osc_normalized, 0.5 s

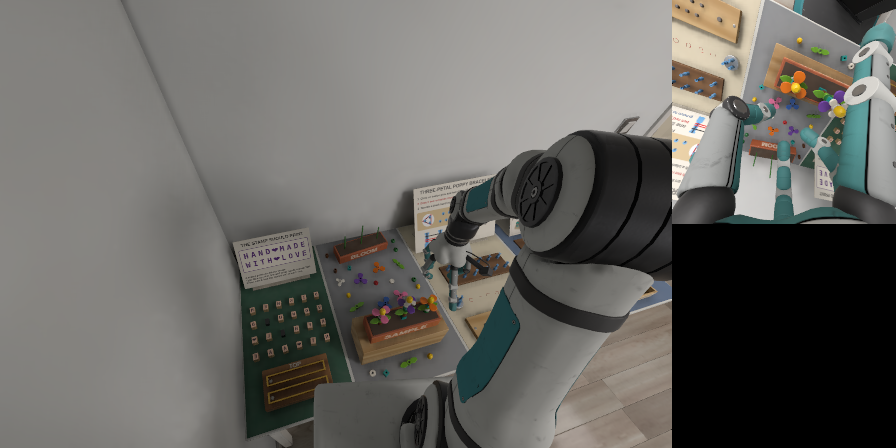R 451 -139 341, 0 0 -100, 34 94 0, 44, tips 0 -30 147, 109 -35 133, 18 24 147, -18 24 147, -109 -35 133. Base. Camera 21 182 1009, 69 -4 -72, -5 -100 0

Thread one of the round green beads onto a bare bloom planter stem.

[0.002, -0.003, -0.006, 0.001, 0.003, 0.000, 0.44, 0.000, 0.000, 0.000, 0.010, 0.000, -0.010, 0.000, 0.000, 0.000, 0.000, 0.000, 0.000, -0.010, 0.000, -0.010, 0.605, -0.125, 0.006]
